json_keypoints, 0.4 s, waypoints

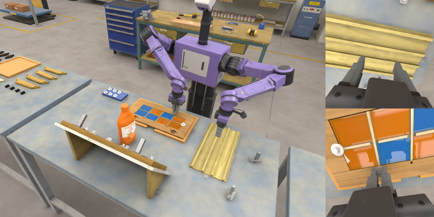R 382 34 51, 0 0 -100, 14 -99 0, 11. L 440 351 108, 0 0 -100, -99 -14 0, 67. Base. Camera 1292 537 865, -66 -44 -61, -58 82 4
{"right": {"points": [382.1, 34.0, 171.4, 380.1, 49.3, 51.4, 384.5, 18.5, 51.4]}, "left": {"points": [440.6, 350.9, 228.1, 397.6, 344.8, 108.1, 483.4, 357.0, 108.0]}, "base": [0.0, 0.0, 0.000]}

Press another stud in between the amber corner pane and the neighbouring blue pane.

{"right": {"points": [382.9, 34.1, 163.0, 381.7, 44.0, 43.0, 384.5, 24.1, 43.0]}, "left": {"points": [440.6, 350.4, 228.2, 397.6, 344.3, 108.3, 483.4, 356.5, 108.2]}}
